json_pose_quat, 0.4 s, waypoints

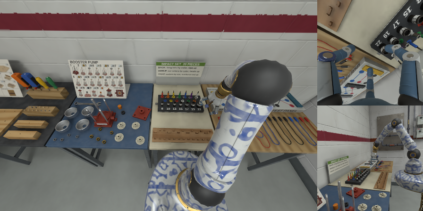R 502 -162 133, 22 4 -98, 96 17 22, 80, tips 0 -48 146, 41 24 146, -42 24 146. Base. Camera 16 153 728, 63 2 -78, 3 -100 0
{"arm": {"position": [0.502, -0.162, 0.133], "rotation": [0.072, 0.639, 0.761, 0.084], "gripper": 0.080, "thumb": [0.000, -0.048, 0.146], "index": [0.041, 0.024, 0.146], "middle": [-0.042, 0.024, 0.146]}, "base": [0.000, 0.000, 0.000]}

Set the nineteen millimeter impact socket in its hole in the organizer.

{"arm": {"position": [0.473, -0.183, 0.143], "rotation": [0.080, 0.742, 0.661, 0.072], "middle": [-0.041, 0.024, 0.146]}}
